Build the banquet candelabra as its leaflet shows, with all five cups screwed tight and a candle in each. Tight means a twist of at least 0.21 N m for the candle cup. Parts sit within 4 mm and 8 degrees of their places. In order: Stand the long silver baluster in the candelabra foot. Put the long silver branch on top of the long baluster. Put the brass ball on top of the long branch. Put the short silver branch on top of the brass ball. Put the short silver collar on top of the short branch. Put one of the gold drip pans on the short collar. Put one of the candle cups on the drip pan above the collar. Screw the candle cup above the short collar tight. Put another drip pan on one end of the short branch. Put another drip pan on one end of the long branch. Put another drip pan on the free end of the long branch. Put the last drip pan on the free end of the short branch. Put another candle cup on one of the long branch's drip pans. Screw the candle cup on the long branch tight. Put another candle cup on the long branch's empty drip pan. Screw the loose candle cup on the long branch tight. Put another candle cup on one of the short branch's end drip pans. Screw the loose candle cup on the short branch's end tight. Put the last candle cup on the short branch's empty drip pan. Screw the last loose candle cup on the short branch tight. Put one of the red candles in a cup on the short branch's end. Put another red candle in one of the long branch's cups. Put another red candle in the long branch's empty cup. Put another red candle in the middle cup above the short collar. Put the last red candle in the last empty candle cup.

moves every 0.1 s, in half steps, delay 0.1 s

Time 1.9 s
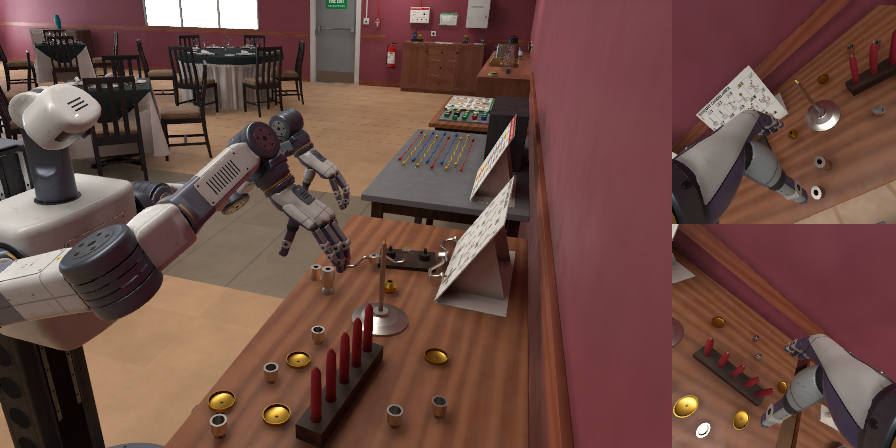C523 R492607458500600500595500468096t515488623i521606624m504606625r487607622l472604602e430582396 L493623568500600500405500532096t515512623i521394624m504394625r487393622l472396602e423634608

hold
R500496500 L500496500
R500488500e500488500 L500488500e500488500
R500474500e500474500 L500476500e500476500
R500462500e500462500 L500462500e500462500
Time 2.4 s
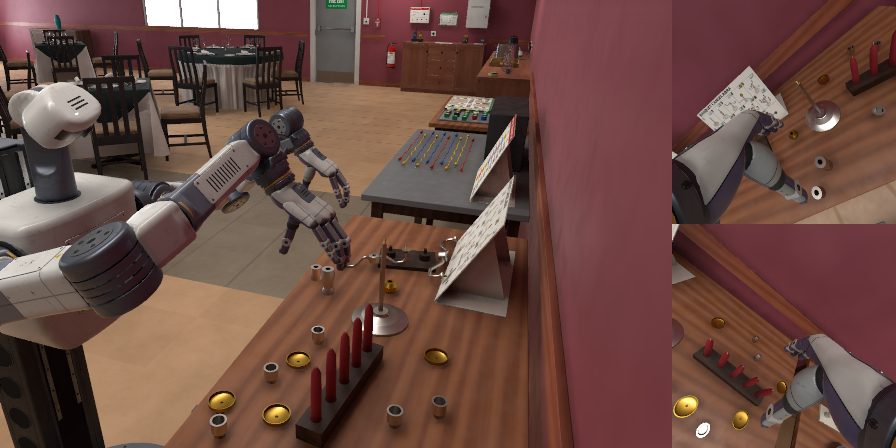C523 R492604458500600500595500468096t515488623i521606624m504606625r487607622l472604602e430579396 L494620568500600500405500532096t515512623i521394624m504394625r487393622l472396602e423631608

R500454500e499456502 L498452499e502454501
R500450500e499454502 L500448500e502450501
R500452500e499454502 L500452500e501452503
R500458500e500460500 L500460500e499458502
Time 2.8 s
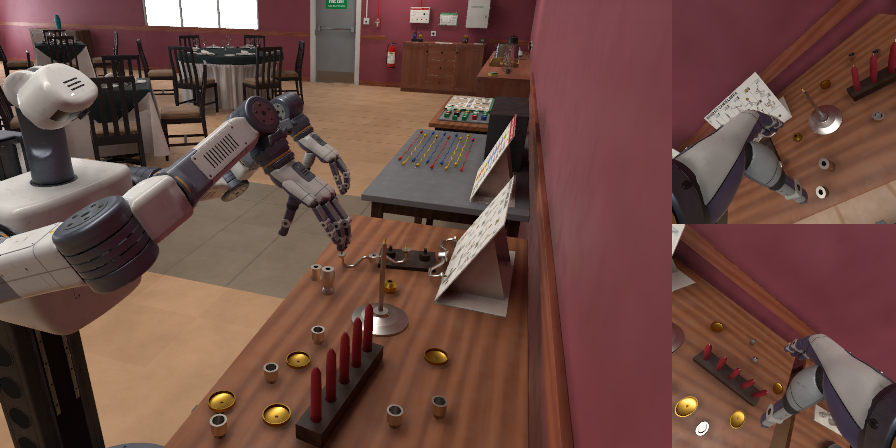C523 R492594458500600500595500468096t515488623i521606624m504606625r487607622l472604602e429569396 L493610568500600500405500532096t515512623i521394624m504394625r487393622l472396602e424621608

R500464500e501462498 L500464500e498464499
R500458500e500458500 L500460500e500460500
R500458500e500458500 L500458500e500458500
R499458502e500460500 L500458500e500458500
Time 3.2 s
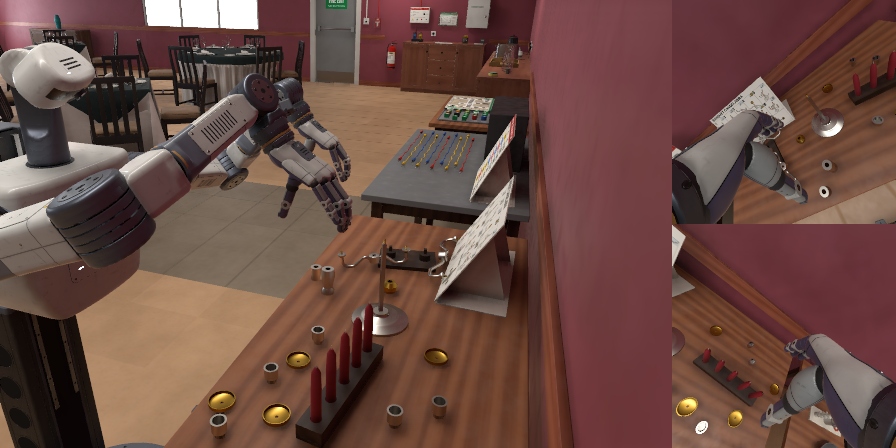C523 R492586458500600500595500468096t515488623i521606624m504606625r487607622l472604602e429561396 L493602568500600500405500532096t515512623i521394624m504394625r487393622l472396602e424612608

R500458500e500458500 L500458500e500458500
R500460500e500458500 L500460500e500460500
R500462500e500460500 L500460500e500462500
R500462500e501462498 L500462500e500462500
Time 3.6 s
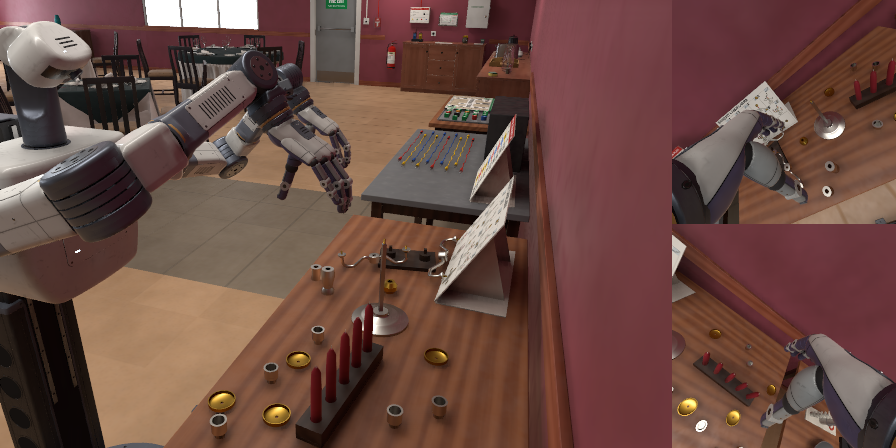C523 R492577459500600500595500468096t515488623i521606624m504606625r487607622l472604602e429552396 L493593568500600500405500532096t515512623i521394624m504394625r487393622l472396602e424603608

R500460500e500460500 L500460500e500460500
R500460500e500460500 L500460500e500460500
R500460500e500460500 L500462500e500462500
R500468500e501464498 L500468500e498468499
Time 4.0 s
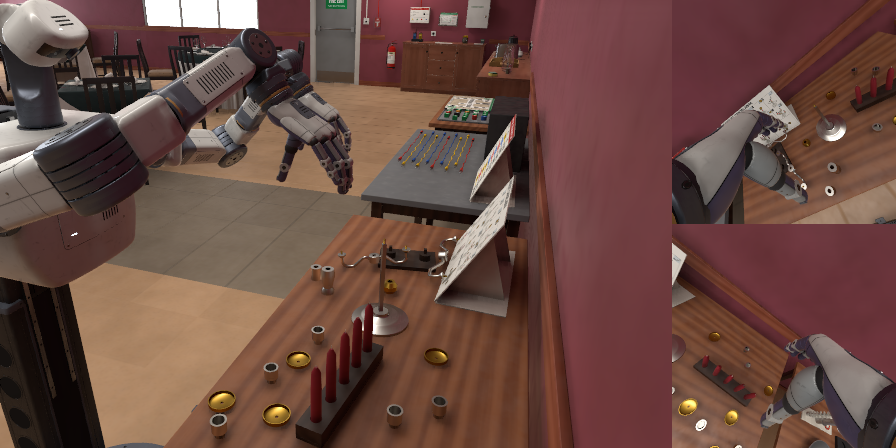C523 R492569458500600500595500468096t515488623i521606624m504606625r487607622l472604602e429544396 L493585568500600500405500532096t515512623i521394624m504394625r487393622l472396602e424595608

R500478500e502472497 L500478500e498478496
hold
hold
hold
